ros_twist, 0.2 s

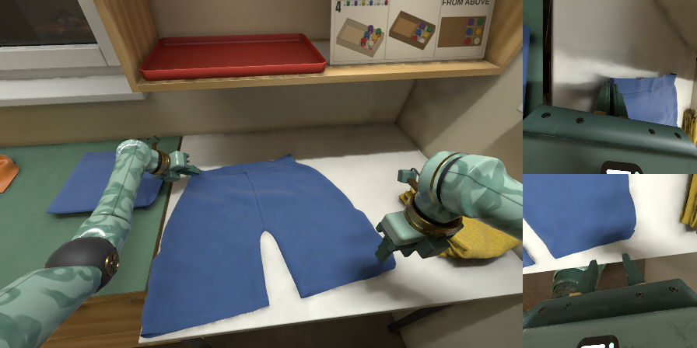R 368 -262 892, 1 -1 -100, 20 -98 1, 44. L 697 222 786, 47 -49 -73, -6 -85 53, 4. Base. Head 0 46. Camera 168 0 1322, 70 0 -72, 0 -100 0

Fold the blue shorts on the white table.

right_twist: {linear: {x: 0.000, y: 0.000, z: 0.000}, angular: {x: 0.00, y: 0.00, z: 0.00}}
right_gripper: {position: 0.044}
left_twist: {linear: {x: 0.000, y: 0.020, z: 0.000}, angular: {x: 0.04, y: 0.00, z: 0.11}}
left_gripper: {position: 0.006}
cmd_vel: {linear: {x: -0.022, y: 0.052}, angular: {z: -0.11}}
head: {pan: 0.00, tilt: 0.00}
